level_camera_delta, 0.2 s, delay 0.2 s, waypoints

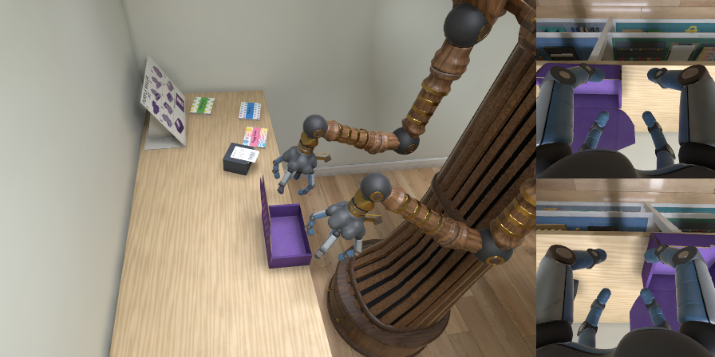R 131 981 893, -22 98 -4, -56 -16 -81, 93, tips 0 -57 179, 56 0 179, 0 56 179, -56 0 179. L 238 947 598, -32 95 -5, 77 23 -59, 104, tips 0 62 179, 61 0 179, 0 -61 179, -62 0 179. Base. Camera 1107, 3 73 68, 100 -5 0

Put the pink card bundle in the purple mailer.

R489501549499500510554t500471500i529500500m500530500r471500500 L543475507497499513555t500529500i530500500m500470500r471500500 B500500500
